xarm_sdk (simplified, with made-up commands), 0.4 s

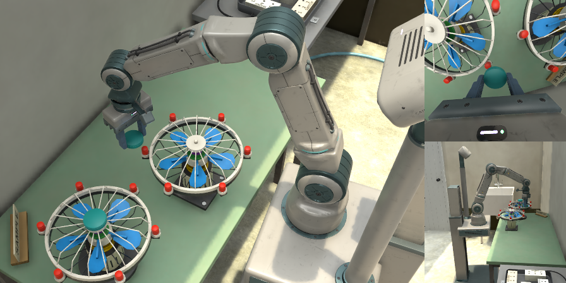R 527 58 218, 1 0 -100, 40 92 0, 50. Base. Camera 34 746 1199, 24 -59 -77, -93 -37 0
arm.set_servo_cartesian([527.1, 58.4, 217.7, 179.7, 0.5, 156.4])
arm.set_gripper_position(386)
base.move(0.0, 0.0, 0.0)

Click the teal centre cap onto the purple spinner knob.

arm.set_servo_cartesian([433.3, 18.9, 234.2, 179.9, 0.4, 158.4])
arm.set_gripper_position(310)
